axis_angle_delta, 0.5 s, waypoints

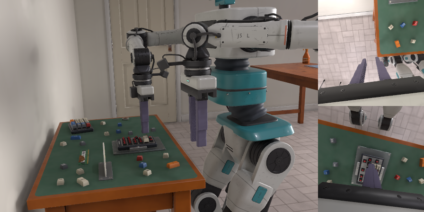R 399 50 840, -1 0 -100, -3 100 0, 0. L 330 411 911, -1 0 -100, 0 -100 0, 33. Base. Camera 608 1159 1181, -23 -95 -22, -97 24 -4

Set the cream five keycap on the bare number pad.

right position: -2.4 -13.8 1.0; rotation: -0.03 0.06 1.00 43.6; gripper: 3.1
left position: 0.0 -0.1 0.0; rotation: 0.87 -0.48 -0.08 0.1
base: -0.1 0.0 0.0
